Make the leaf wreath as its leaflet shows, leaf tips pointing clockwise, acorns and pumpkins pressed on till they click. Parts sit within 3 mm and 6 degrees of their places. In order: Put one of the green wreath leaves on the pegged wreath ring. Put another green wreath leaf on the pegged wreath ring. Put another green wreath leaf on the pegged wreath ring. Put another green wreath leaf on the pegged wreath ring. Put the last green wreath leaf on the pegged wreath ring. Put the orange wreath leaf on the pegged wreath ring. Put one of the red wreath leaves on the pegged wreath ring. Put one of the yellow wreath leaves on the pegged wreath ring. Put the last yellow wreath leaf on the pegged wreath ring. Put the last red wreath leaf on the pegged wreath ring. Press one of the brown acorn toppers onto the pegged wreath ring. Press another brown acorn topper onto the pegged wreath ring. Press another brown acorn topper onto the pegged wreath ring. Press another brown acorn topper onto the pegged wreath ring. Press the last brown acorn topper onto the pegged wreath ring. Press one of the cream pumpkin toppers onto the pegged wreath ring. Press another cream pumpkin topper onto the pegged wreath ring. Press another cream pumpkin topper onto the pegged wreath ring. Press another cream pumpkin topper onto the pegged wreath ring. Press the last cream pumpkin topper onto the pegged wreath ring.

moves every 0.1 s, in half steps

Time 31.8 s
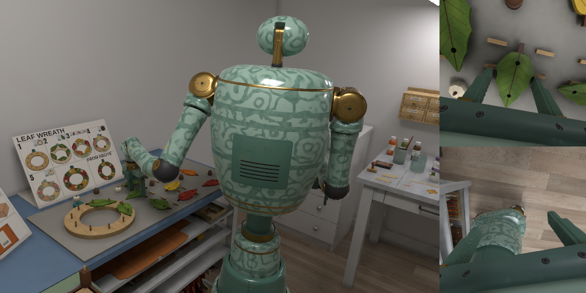C520 R616692606500600501597500475110e613637534 L421683586507599508580499439065e460625525

L500498500500500498460
L500500500500500500460
L500500498500500500490
L500500498500500500490
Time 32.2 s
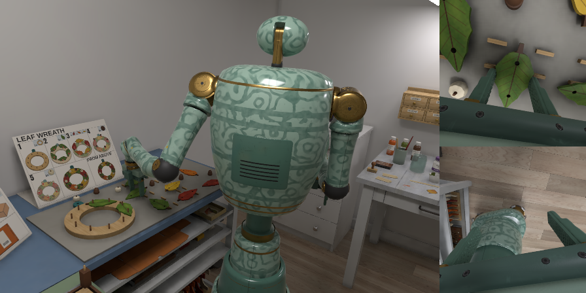C520 R616692606500600501597500475110e613637534 L421683586507599508580499439054e460625525

L500500500500500500490
L500500500
hold
hold
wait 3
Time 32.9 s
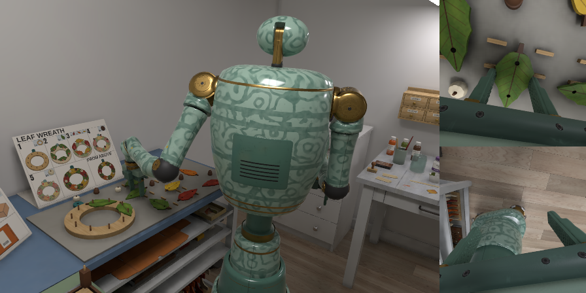C520 R616692606500600501597500475110e613637534 L421683586507599508580499439054e460625525

L500478500
L499456494e491490488
L497440470e491478469
L494438445498500501500e493466451
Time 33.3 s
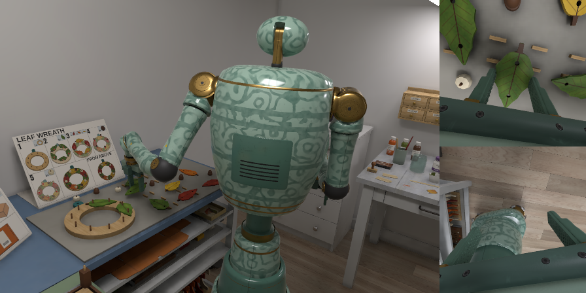C520 R616692606500600501597500475110e613637534 L420676584507599508580499439054e459622521

L491452418496500501500e506462438
L491474399494500501500e523468436
L491488389494500501500e537472439
L492496387493500503500e546474445
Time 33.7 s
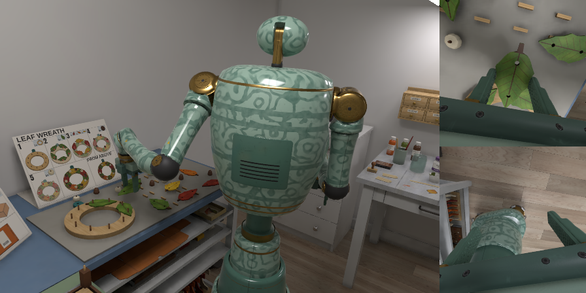C520 R616692606500600501597500475110e613637534 L419669565506600505580498440054e463615508

L493500389493500503500e548476452
L495502388493500503500e549476456
L497502388493500503500e550478460
L499502389493500503500e549478466
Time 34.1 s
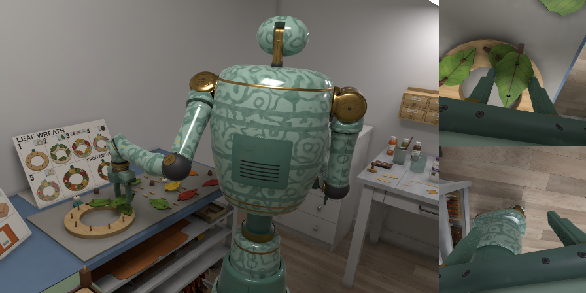C520 R616692606500600501597500475110e613637534 L417669541504600501580497439054e474610499

L500506393493500503500e547482474
L503512400e543486481
L502522429496500501500e532498493
L501526459
